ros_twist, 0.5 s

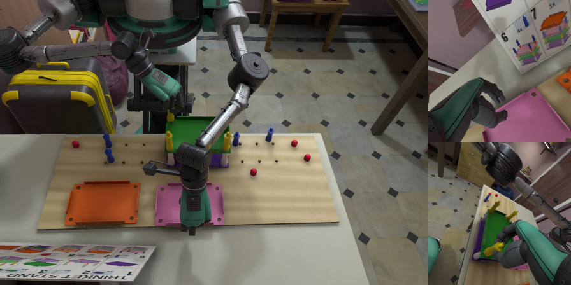R 377 71 177, 0 0 -100, 33 94 0, 8, tips 15 36 124, 23 61 125, 6 58 125, -10 42 56, -22 42 51. L 676 135 61, -26 -2 -97, -97 -5 26, 19, tips 15 -29 125, 24 -64 125, 6 -64 125, -10 -40 66, -21 -39 59. Camera 1029 158 862, -60 5 -80, 2 100 5

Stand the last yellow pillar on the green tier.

right_twist: {linear: {x: 0.000, y: 0.000, z: 0.000}, angular: {x: 0.00, y: 0.00, z: 0.00}}
right_gripper: {position: 0.000}
right_thumb: {thumb_x: 0.000, thumb_y: 0.000, thumb_z: 0.000}
right_index: {index_x: 0.000, index_y: 0.000, index_z: 0.000}
right_middle: {middle_x: 0.000, middle_y: 0.000, middle_z: 0.000}
right_ring: {ring_x: 0.000, ring_y: 0.000, ring_z: 0.000}
right_little: {little_x: 0.000, little_y: 0.000, little_z: 0.000}
left_twist: {linear: {x: 0.001, y: -0.001, z: -0.005}, angular: {x: 0.00, y: 0.00, z: 0.00}}
left_gripper: {position: 0.019}
left_thumb: {thumb_x: 0.000, thumb_y: 0.000, thumb_z: 0.000}
left_index: {index_x: 0.000, index_y: 0.000, index_z: 0.000}
left_middle: {middle_x: 0.000, middle_y: 0.000, middle_z: 0.000}
left_ring: {ring_x: 0.000, ring_y: 0.000, ring_z: 0.000}
left_little: {little_x: 0.000, little_y: 0.000, little_z: 0.000}
